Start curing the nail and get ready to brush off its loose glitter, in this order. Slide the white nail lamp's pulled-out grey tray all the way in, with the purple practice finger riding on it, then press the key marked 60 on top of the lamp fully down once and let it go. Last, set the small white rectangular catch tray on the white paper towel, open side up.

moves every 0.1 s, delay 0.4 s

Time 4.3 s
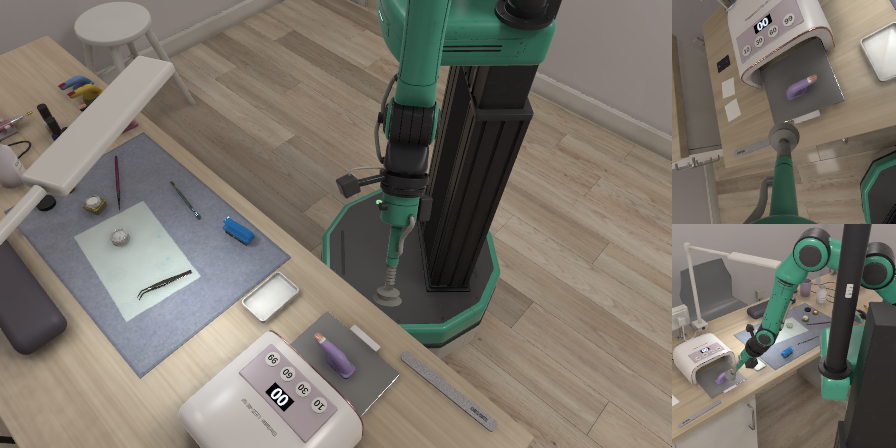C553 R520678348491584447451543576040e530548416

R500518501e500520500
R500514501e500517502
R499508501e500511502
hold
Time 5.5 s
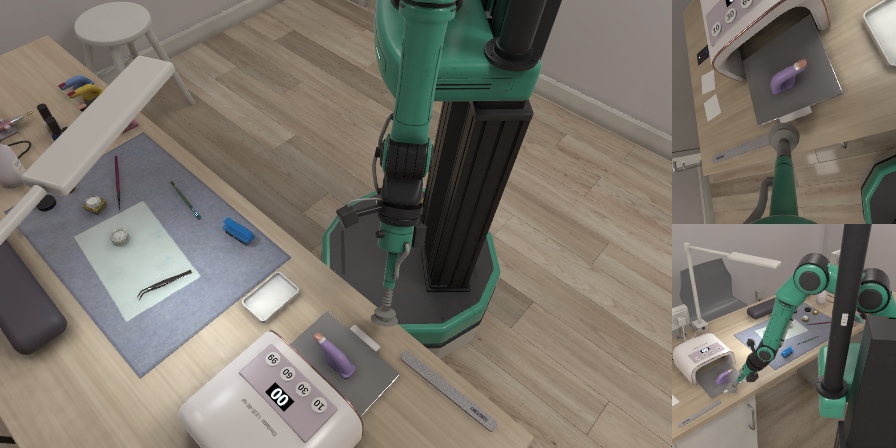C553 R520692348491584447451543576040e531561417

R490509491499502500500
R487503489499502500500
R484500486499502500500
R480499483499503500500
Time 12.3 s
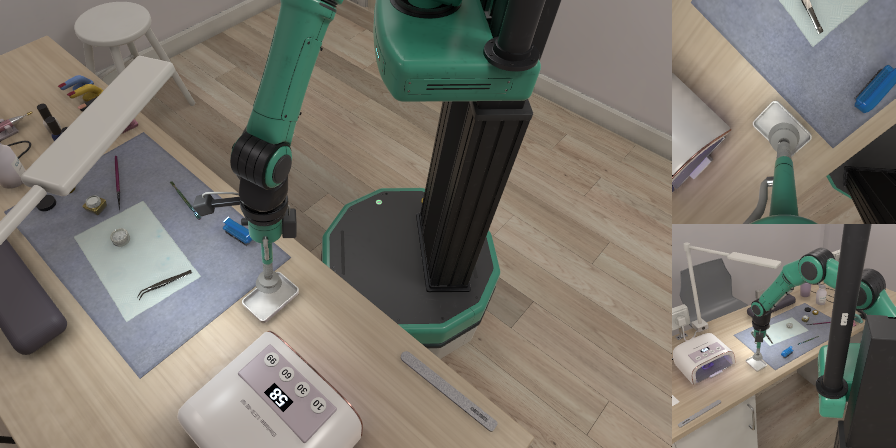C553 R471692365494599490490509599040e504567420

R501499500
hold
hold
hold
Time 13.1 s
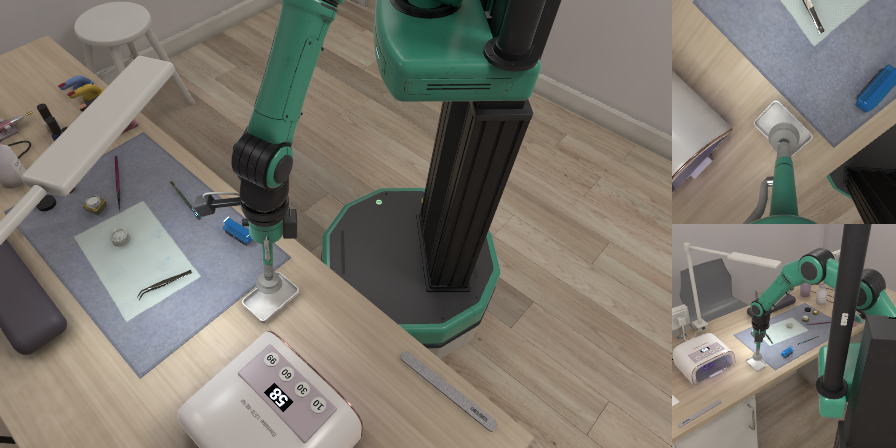C553 R471692365494599490490509599040e504567420

R502517501
R501511501
R500506501
hold
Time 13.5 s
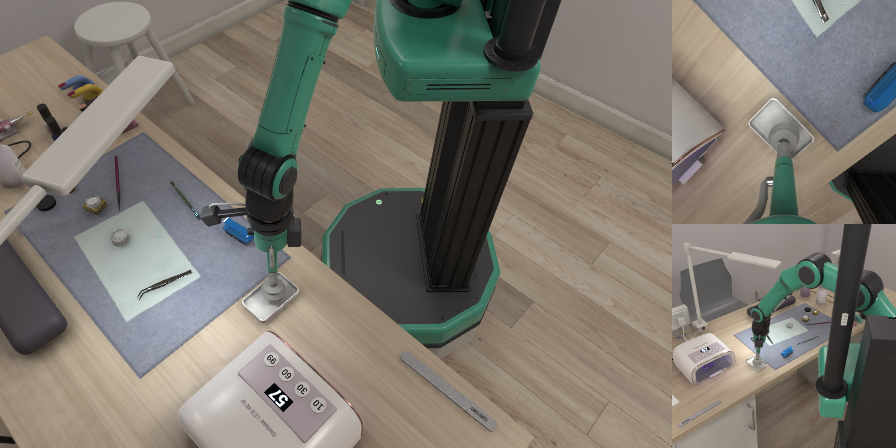C553 R473701365495599490488509599040e504572418

hold
hold
hold
hold
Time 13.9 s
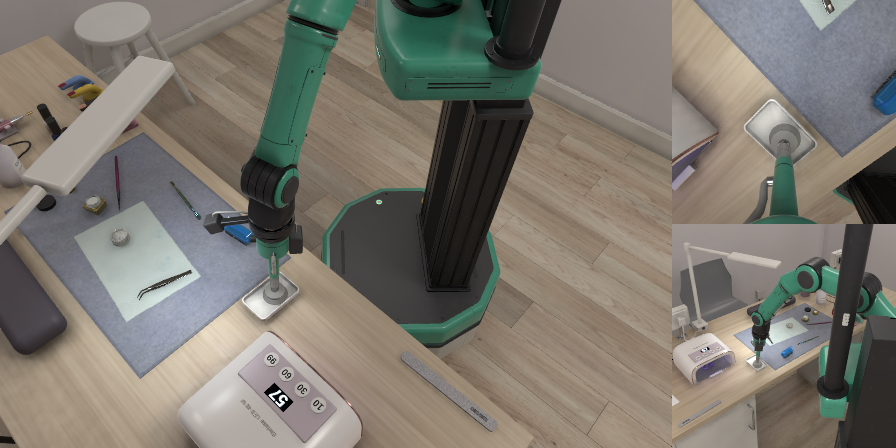C553 R473703365494599490488509599000e503575417

R495493503500501501500
R488482505500502501500
R473474508499503501500
R461476513498504501500
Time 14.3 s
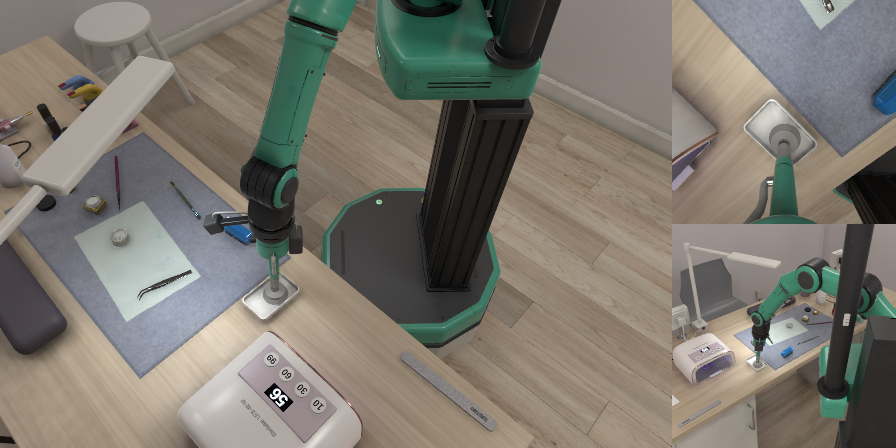C553 R473703365495599490488509599000e503575417

R452482515497504503500
R449488516497503504500
R448494516497502505500
R448498516498501505500
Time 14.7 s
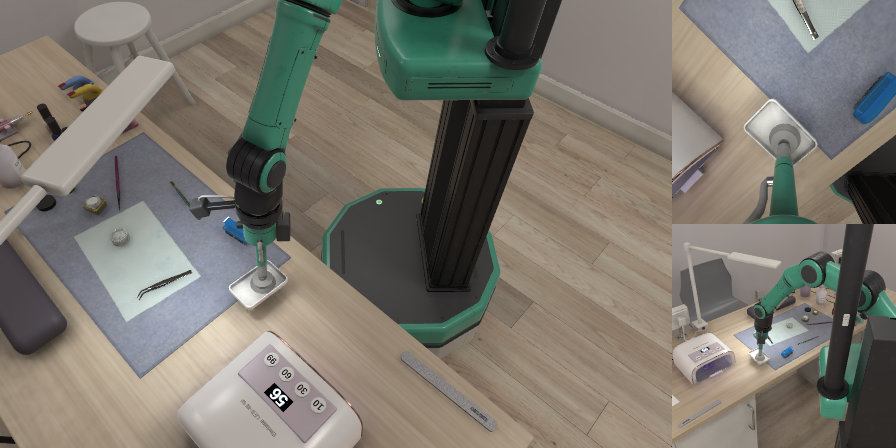C553 R463694368493599489493511599000e500569422

R448503516500501504500
R447505516501501502500
R448510516503502500500
R450513515504503498500
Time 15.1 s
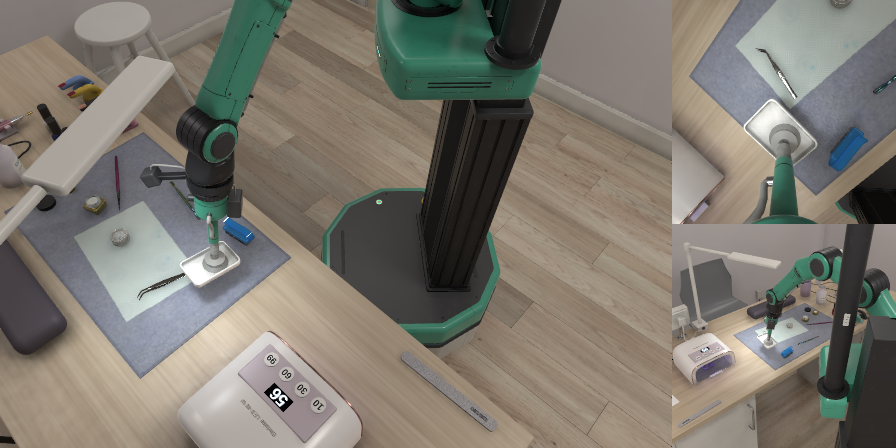C553 R442691375487598485495514599000e491570428

R461517512503502498500
R473519508502502498500
R486518503
R494514501
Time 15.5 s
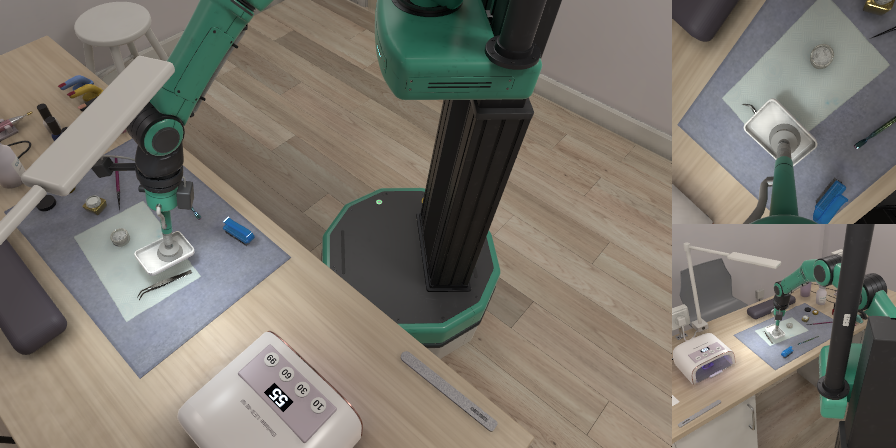C553 R420694381487599489498510599000e481585431

R498508500
hold
hold
hold
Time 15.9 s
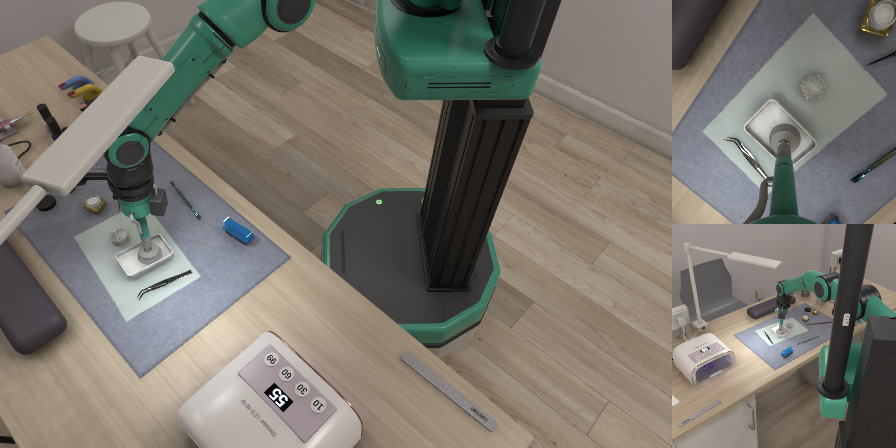C553 R413701384489599492500508600000e477599432

hold
hold
hold
hold
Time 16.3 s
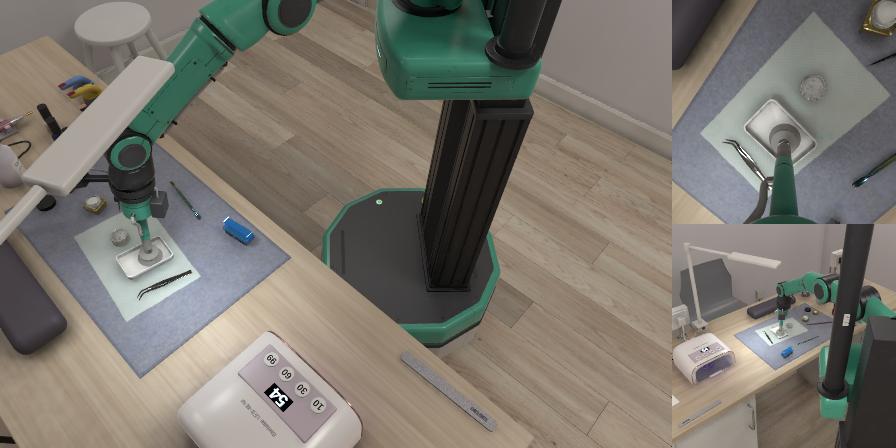C553 R413702384489599491500509600000e477599432

R499502499500500500530
hold
hold
R499501500
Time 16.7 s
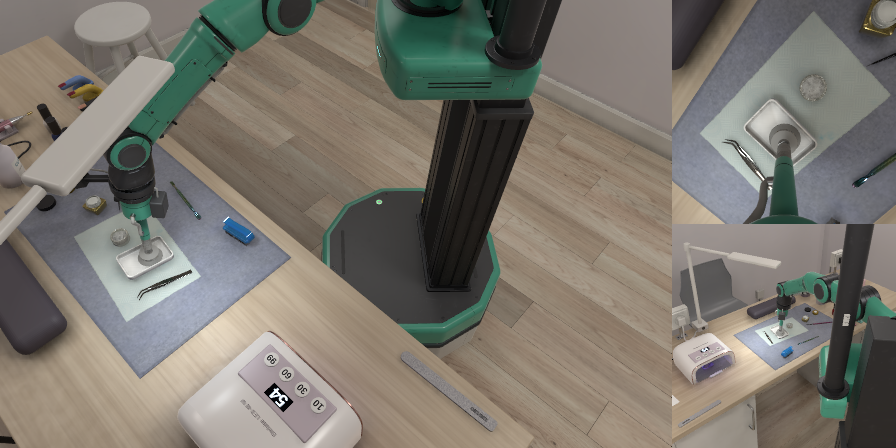C553 R413702384489599491500509600000e477599432

hold
R502496502
R501495502
R501489501
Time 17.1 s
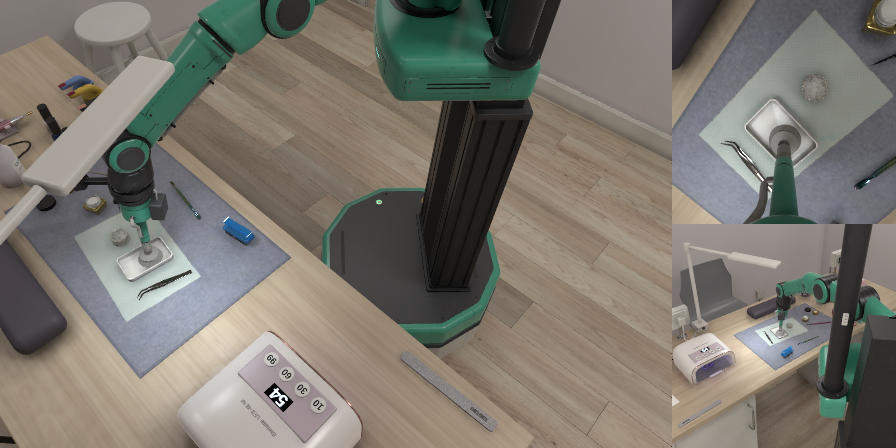C553 R413703383490599492500508600040e477599432

R501481501500500501500
R504472503498500503500
R508468505496500506500
R509470507494500508500
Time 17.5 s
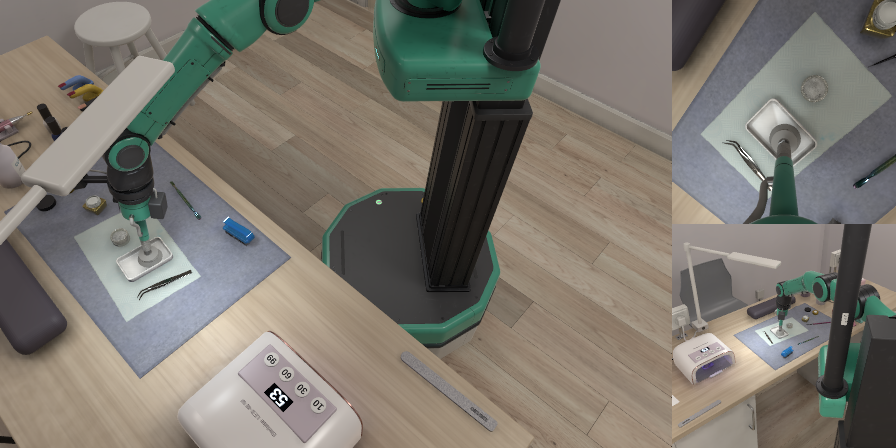C553 R413701383489599492500508600040e478597432

R508476506493499508500
R506481505493499510500
R505483504492500511500
R506484503491500512500
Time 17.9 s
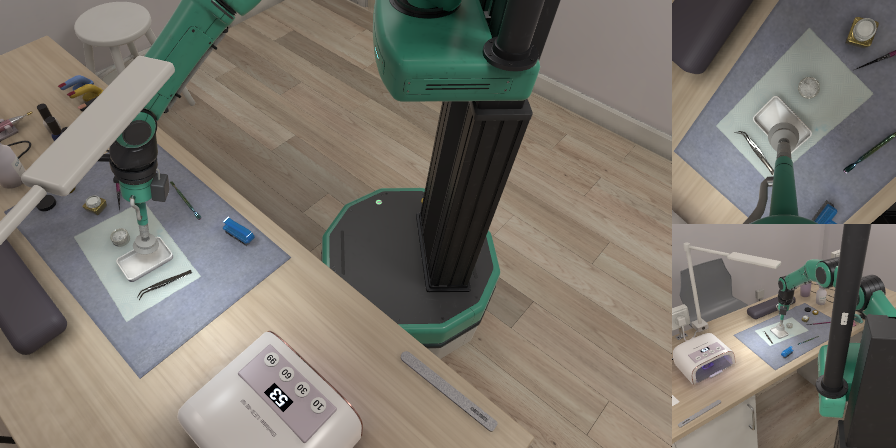C553 R415689385481597486499514599040e481578435

R505484504491500512500
R504489503494500508500
hold
hold
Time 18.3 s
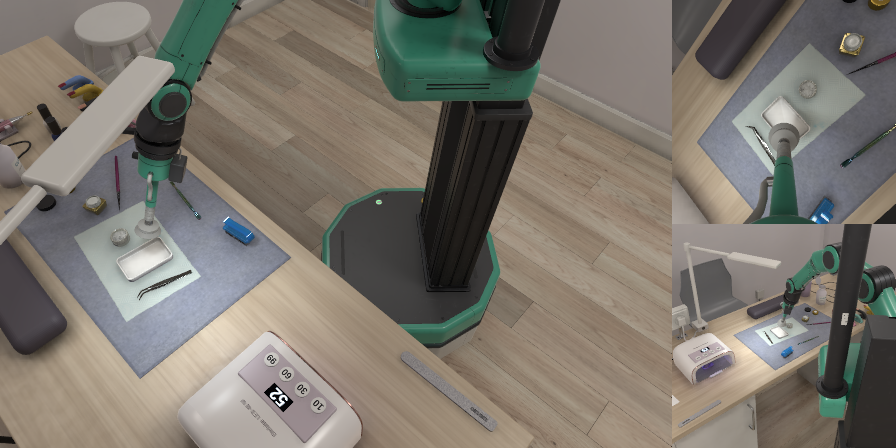C553 R417682386466591475496525597040e486564439

R500499501
hold
hold
hold
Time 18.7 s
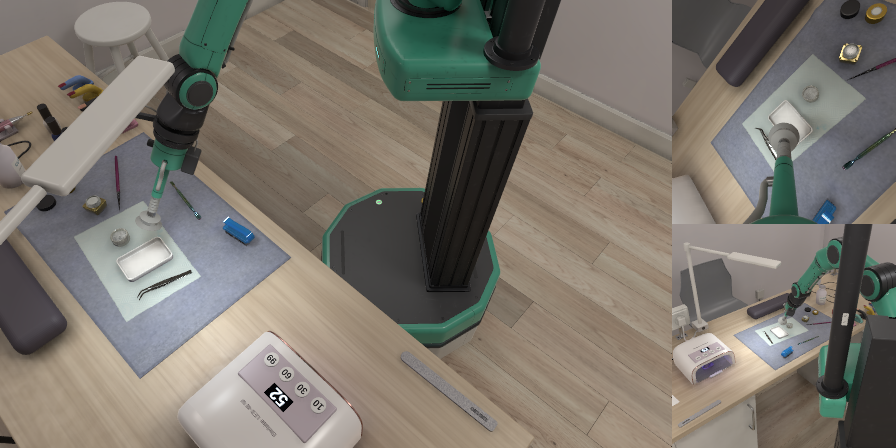C553 R418679387460587470494530595040e489561440

hold
hold
hold
R501499501
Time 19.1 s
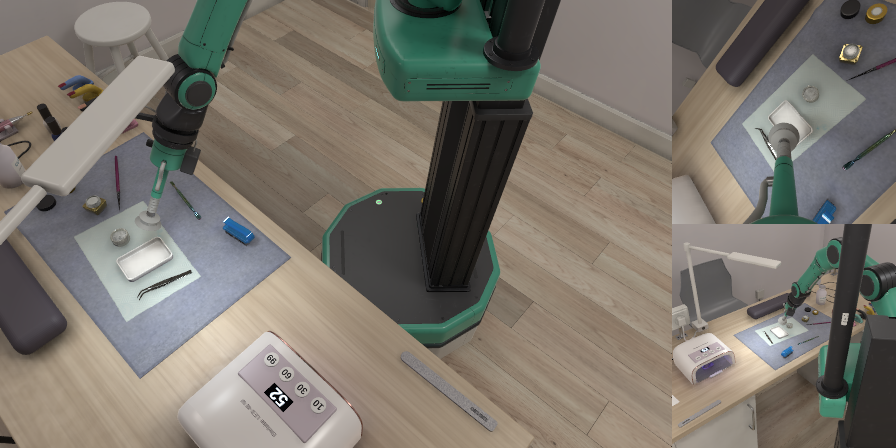C553 R418679387460587470494530595040e489561441

hold
hold
hold
hold
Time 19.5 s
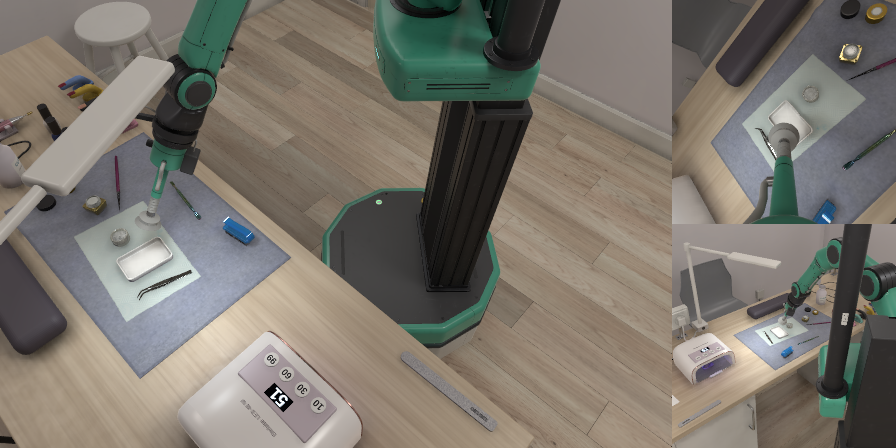C553 R418679387460587470494530595040e489561441

hold
hold
hold
hold
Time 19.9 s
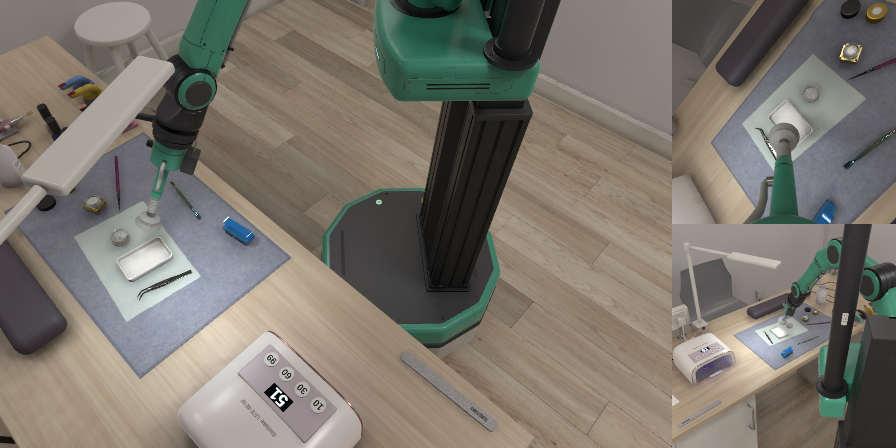C553 R418679387460587470494530595040e489561441

hold
hold
hold
hold
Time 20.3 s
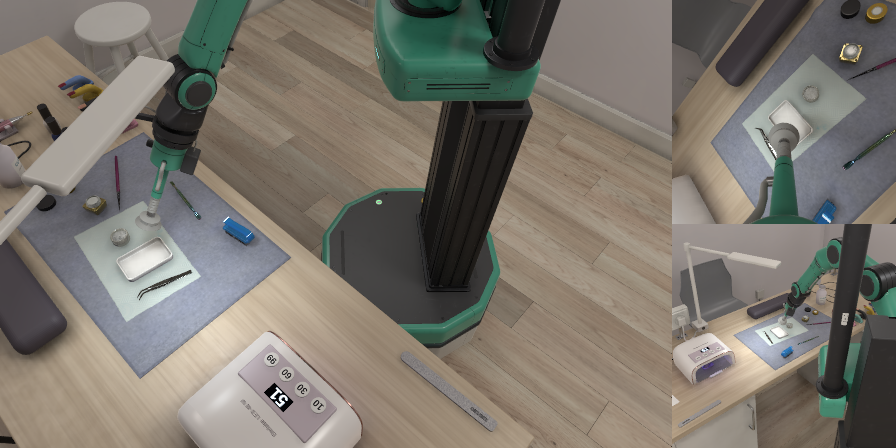C553 R418679387460587470494530595040e489561441

done
